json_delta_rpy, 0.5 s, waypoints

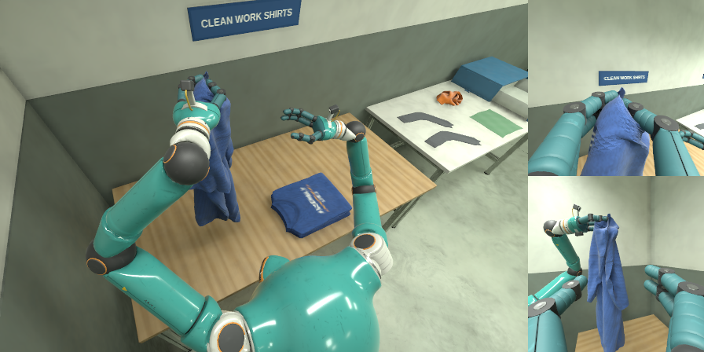R 409 -151 629, 26 93 24, 96 -27 1, 80, tips 0 -49 146, 12 48 147, -12 48 147. L 440 88 799, 90 -43 4, -43 -90 0, 3, tips 0 12 145, 12 -5 147, -12 -10 144. Base. Camera -76 219 1099, 56 -33 -76, -47 -88 4

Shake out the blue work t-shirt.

{"right": {"position": {"x": 11.8, "y": 52.9, "z": 13.5}, "rotation": {"roll": 1.8, "pitch": -0.6, "yaw": 6.1}, "thumb": {"thumb_x": 0.0, "thumb_y": 0.4, "thumb_z": 0.3}, "index": {"index_x": 0.0, "index_y": 0.4, "index_z": 0.0}, "middle": {"middle_x": 0.0, "middle_y": 0.4, "middle_z": 0.0}}, "left": {"position": {"x": -0.3, "y": 0.2, "z": 0.4}, "rotation": {"roll": 0.0, "pitch": 0.0, "yaw": -0.1}, "grip": 0.00, "thumb": {"thumb_x": 0.0, "thumb_y": -27.2, "thumb_z": -15.4}, "index": {"index_x": 0.0, "index_y": 23.1, "index_z": -12.9}, "middle": {"middle_x": 0.0, "middle_y": 14.7, "middle_z": -6.8}}}
